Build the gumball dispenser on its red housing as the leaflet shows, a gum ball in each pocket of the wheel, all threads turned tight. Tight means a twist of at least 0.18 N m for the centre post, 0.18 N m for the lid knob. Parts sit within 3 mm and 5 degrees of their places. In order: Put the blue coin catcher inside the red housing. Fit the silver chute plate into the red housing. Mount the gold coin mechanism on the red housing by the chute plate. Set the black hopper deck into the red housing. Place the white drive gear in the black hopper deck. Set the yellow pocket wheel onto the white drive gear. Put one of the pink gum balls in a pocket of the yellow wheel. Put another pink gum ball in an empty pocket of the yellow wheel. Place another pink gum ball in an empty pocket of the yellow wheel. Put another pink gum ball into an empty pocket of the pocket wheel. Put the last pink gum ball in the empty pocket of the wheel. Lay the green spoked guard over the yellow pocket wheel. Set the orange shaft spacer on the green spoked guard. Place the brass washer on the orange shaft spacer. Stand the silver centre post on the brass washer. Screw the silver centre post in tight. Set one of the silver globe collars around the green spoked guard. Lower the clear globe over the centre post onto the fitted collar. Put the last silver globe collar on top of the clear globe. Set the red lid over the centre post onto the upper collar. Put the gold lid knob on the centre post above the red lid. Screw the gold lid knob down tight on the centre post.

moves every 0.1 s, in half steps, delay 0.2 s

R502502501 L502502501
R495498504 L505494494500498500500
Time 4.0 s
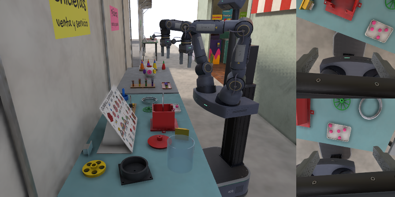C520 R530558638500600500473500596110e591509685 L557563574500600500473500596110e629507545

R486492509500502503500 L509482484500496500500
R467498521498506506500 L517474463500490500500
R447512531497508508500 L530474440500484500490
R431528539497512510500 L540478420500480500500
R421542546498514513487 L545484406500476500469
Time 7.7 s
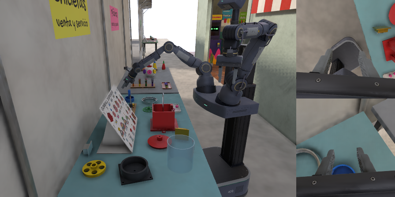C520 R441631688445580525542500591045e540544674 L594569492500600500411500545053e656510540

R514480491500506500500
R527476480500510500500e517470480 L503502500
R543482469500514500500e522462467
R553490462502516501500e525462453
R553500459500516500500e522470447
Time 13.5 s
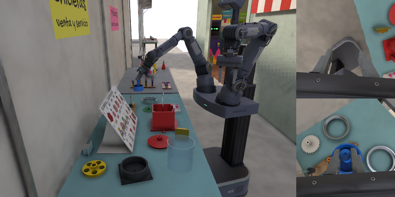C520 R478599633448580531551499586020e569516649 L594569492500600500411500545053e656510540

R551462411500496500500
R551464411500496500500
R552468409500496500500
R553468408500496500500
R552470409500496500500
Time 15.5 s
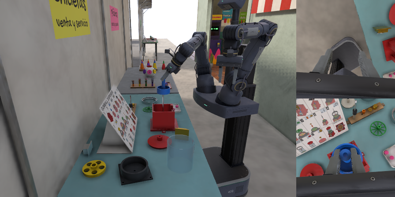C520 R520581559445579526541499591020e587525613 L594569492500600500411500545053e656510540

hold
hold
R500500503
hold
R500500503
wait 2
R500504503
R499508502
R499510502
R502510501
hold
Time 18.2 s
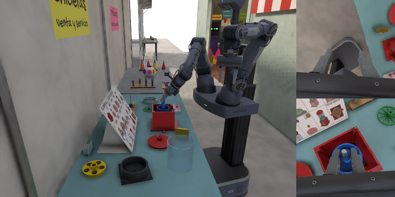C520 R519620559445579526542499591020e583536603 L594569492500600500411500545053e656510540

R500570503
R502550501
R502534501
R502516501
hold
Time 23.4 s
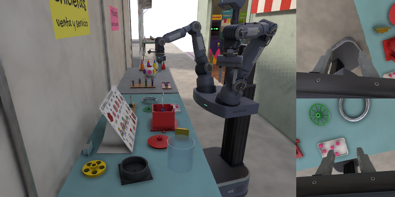C520 R521589653500600500517500599044e590508681 L594569492500600500411500545053e656510540

hold
B500501499
B500506494
B501514485
B502524476
B503532468
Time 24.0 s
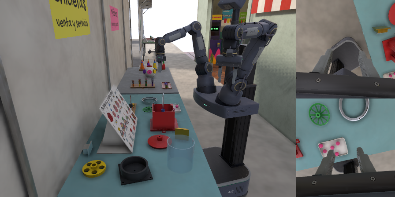C520 R522589653500600500519500598044e592508680 L592569491500600500412500547053e655510537

B504539460
B504546452
B505552446
B506559439
B508564434
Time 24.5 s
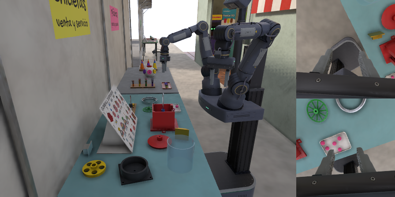C520 R532589650500600500534500594044e605508665 L576569478500600500420500560053e646510514

B508567431
B509569428
B509572425
B509571426
B509573424
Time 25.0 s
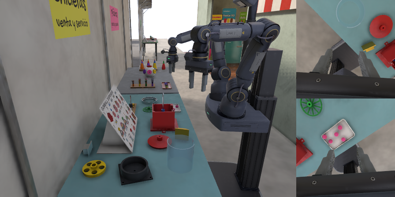C520 R546589640500600500556500583044e621508637 L545569463500600500438500578053e622510480

B509571426
B508567430
B507563434
B507559438
B506555443
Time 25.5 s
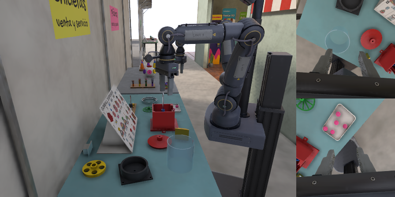C520 R558589627500600500576500565044e630508604 L511569456500600500460500592053e589510453

B505548450
B504541457
B503534465
B502527473
B501518482
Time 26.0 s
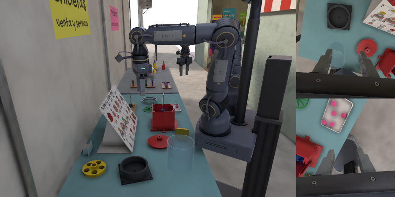C520 R564589617500600500587500550044e630508582 L487569457500600500477500597053e563510440

B500509491
hold
hold
hold
hold
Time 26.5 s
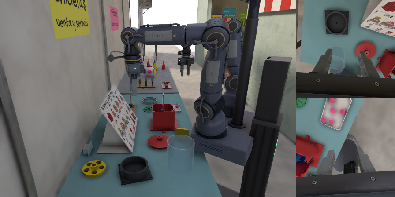C520 R565589615500600500588500547044e630508577 L482569458500600500481500598053e558510438

L491496498501496498500
L478494496501492496500
L458510496500484493500
L442530494503478490500
L434546496504472488500
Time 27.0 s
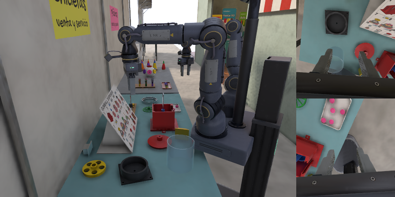C520 R565589615500600500588500547044e630508577 L478569457503600501475500597053e553509443

L431556496505466486494
L432560497507464488500
L440560498508464489488
L443560500508464489500
L446558502508464489495
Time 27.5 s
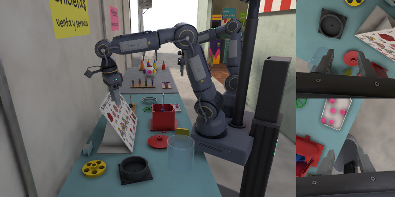C520 R565589615500600500588500547044e630508577 L460583457514599509447500585041e529514460

L448556504511464488500
L449558505513464490496
L454558505512466491500
L452560507512466491500
L454560508513464492500
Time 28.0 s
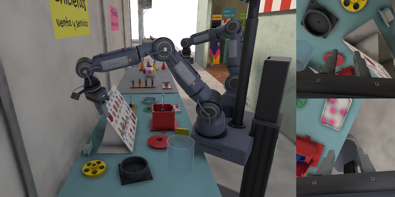C520 R565589615500600500588500547044e630508577 L446598458519595523423500564032e509528463

L454562508513464492500
L456564509515464494500
L456566512515464496500
L456568515515464496500
L457572518515464496500
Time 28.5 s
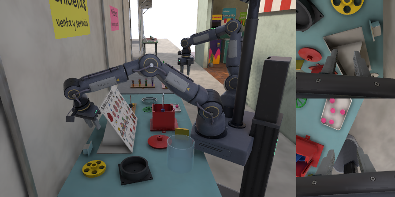C520 R565589615500600500588500547044e630508577 L433614460516590541406500535032e497543460

L459580519514464498500
L463586523516466499500
L471584526514470501500
L481576526512474501500
L491560523507482500500
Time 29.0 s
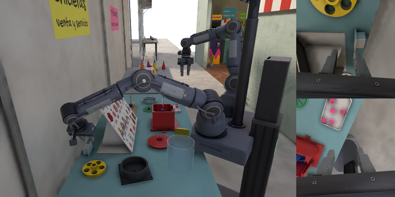C520 R565589615500600500588500547044e630508577 L423635466503583556400500505032e490558456

L496538515504490501500
L500520507
hold
hold
hold
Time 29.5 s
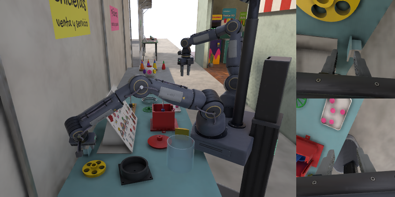C520 R565589615500600500588500547044e630508577 L421644470498581559400500496032e489561456

hold
hold
L502498501
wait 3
L492510507
L485520514
L485528516
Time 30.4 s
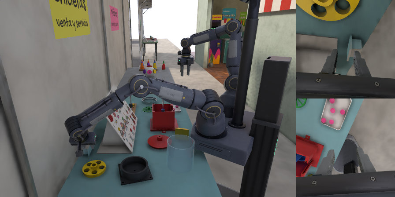C520 R565589615500600500588500547044e630508577 L421644470498581559400500496032e489562457

L490528513
L495534514
L498538516
L501536516
L502528511
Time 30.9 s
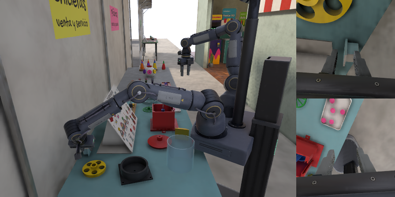C520 R565589615500600500588500547044e630508577 L418652474498581559400500496032e486570458

L501516506
hold
hold
L503500500500500500468
hold
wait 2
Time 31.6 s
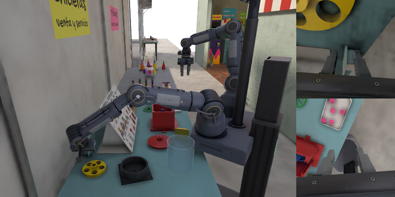C520 R565589615500600500588500547044e630508577 L418657476498581559400500496032e486572459

hold
hold
hold
hold
L504492488
L505482476
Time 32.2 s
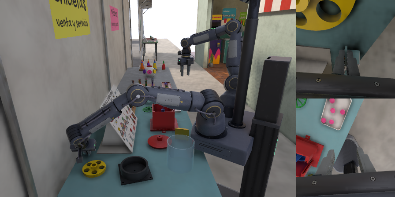C520 R565589615500600500588500547044e630508577 L418657476498581559400500496004e486572459

L508474466
L509470462
L512466454500502500500
L515458446500504500500e509480482
L522448434500506500500
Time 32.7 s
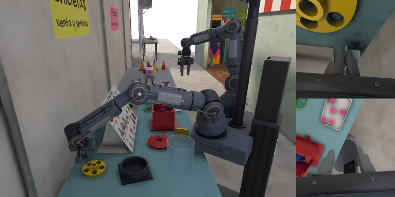C520 R565589615500600500588500547044e630508577 L420650468498581559400500497004e487567455

L531440428500506500500
L544434428500508500500
L559434434502510501500
L577440450502510501500
L590450469501510498500
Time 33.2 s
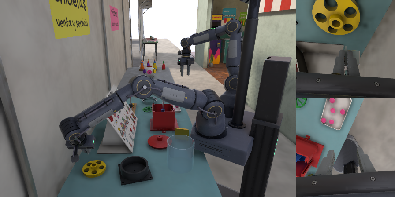C520 R565589615500600500588500547044e630508577 L429634450501581559400499503004e492557448

L601464495501512498500
L605480516501512498500
L607496534500512500500
L601508545498512499500
L598520555500512500500
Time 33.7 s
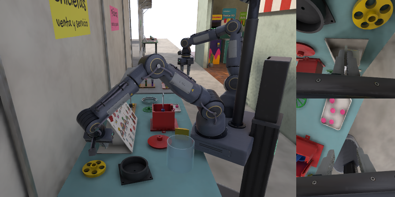C520 R565589615500600500588500547044e630508577 L454627449507581558401499512004e505535449

L590530557501510498500e530464520
L585542560501510498500
L578550560500510500500
L570560557500510500500
L560568550500508500500
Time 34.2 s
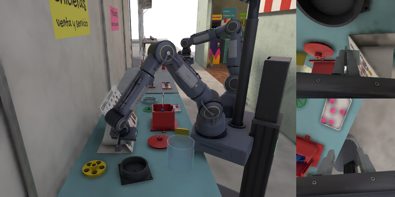C520 R565589615500600500588500547044e630509577 L478635464513581557402500522004e513526453

L544574538501508498500
L526568522
L513554510500502500500
L503534502
L500518500
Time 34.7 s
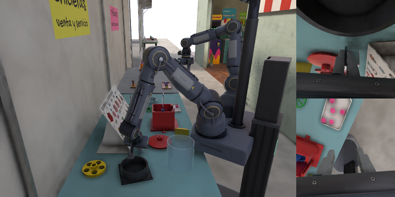C520 R565589615500600500588500547044e630509577 L488653473516581556404500527004e505534454

hold
hold
hold
L501504498
L501508498
L500510500503500500500
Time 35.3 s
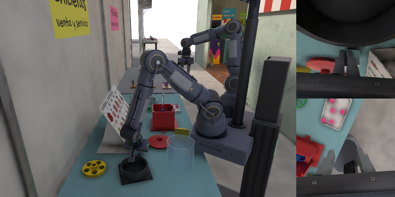C520 R565589615500600500588500547044e630508577 L488655473516581556404500527004e504535454

L500508500502500501527
hold
L503502500500500500500
hold
hold
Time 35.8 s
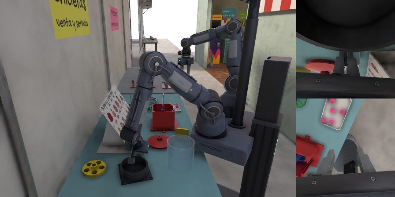C520 R565589615500600500588500547044e630508577 L488657473516581557404500527005e503537453

hold
L501500498
L499486494
L497470488
L496466485
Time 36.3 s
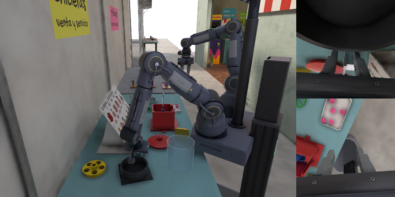C520 R565589615500600500588500547044e630509577 L487655472516581557404500527031e503536453

L498470486497500500500
L497472490490500503500
L500472497482500504511
L500474510472502507500
L500478520466500509522
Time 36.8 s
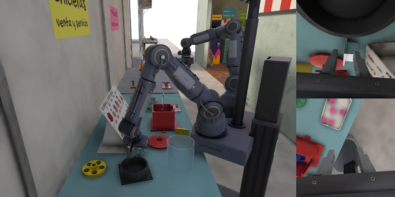C520 R565589615500600500588500547044e630508577 L486647469514585551404500527031e510528455

L500486527463500513500
L500492530463500510500
L501498533461500509500
L501504533463500510500
L502510531467500511500
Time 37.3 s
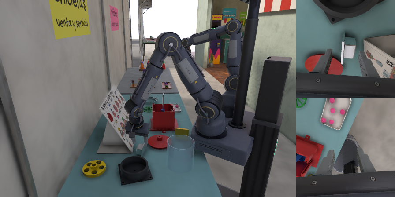C520 R565589615500600500588500547044e630508577 L486643476507598521404501527053e521518469

L501514528473500510500
L501520518481500506500
L502524507
L503518500497500500500
L501508498
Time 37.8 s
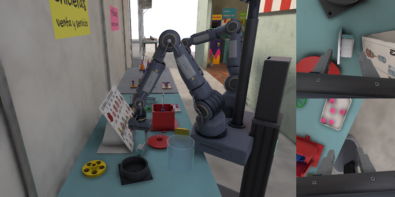C520 R565589615500600500588500547044e630508577 L486647482500600500404500527053e522519486

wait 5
L500502500
hold
hold
L501502498
hold
L501510498
L502524497
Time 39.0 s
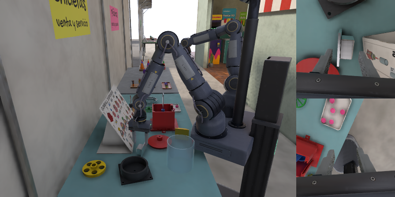C520 R565589615500600500588500547044e630508577 L486648482500600500404500527053e521520486

L501532496
L500530497500498500500
L500522500
hold
hold
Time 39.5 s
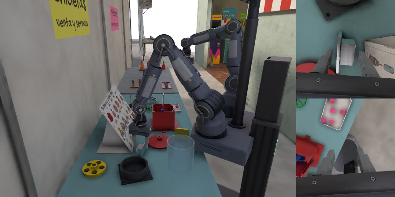C520 R565589615500600500588500547044e630509577 L486654482500600500404500526053e516524487

hold
L503500500500500500460
L501502498500500500460
L501502498500500500460
L501502498500500500460
L502500501500500500464
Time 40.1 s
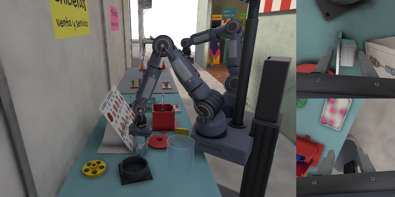C520 R565589615500600500588500547044e630509577 L486654482500600500404500526036e516524487

hold
hold
L501502498
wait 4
L501488498500504500500
L503474500500508500500
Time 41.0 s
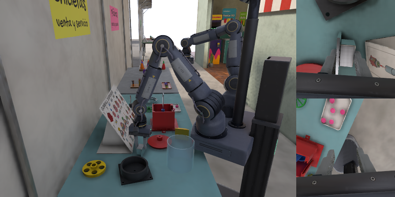C520 R565589615500600500588500547044e630508577 L486654482500600500404500526034e516524487

L512462501500514500500
L522456504500522500500
L533454509500530500500
L540454513500536500500
L545460513500538500500
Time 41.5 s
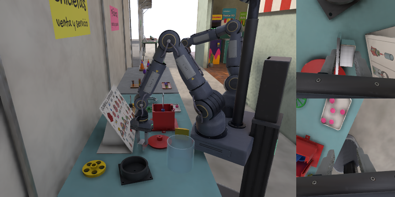C520 R565589615500600500588500547044e630508577 L490644483500600500409500542034e526517484

L545462516500538500500
L544468518500538500500
L543470519500538500500
L542472521500538500500
L541474523500538500500
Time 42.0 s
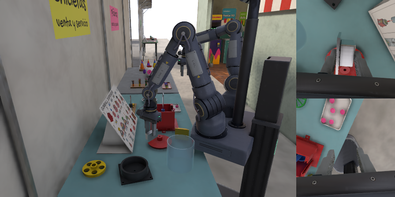C520 R565589615500600500588500547044e630509577 L502635487500600500429500571034e540509476

L539476521500538500500
L538478523500538500500
L537478525501538498500
L535478526500538500500
L533480527500538500500
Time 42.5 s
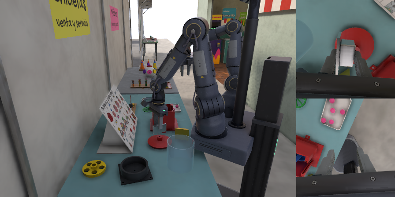C520 R565589615500600500588500547044e630509577 L512628493500600500458500591034e549506467

L533480527500538500500
L531482528500538500500
L531482528500538500500
L532482531498538499500
L529482531500538497500
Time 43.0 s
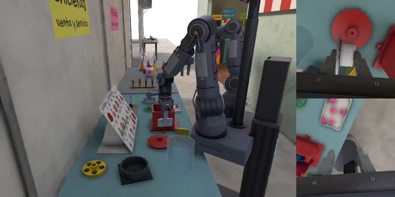C520 R565589615500600500588500547044e630509577 L520622501499600500492500600034e552506459

L528484533501538498500
L528484533502538501500
L527486535500538500500
L525486536500538500500
L524486538500538500500
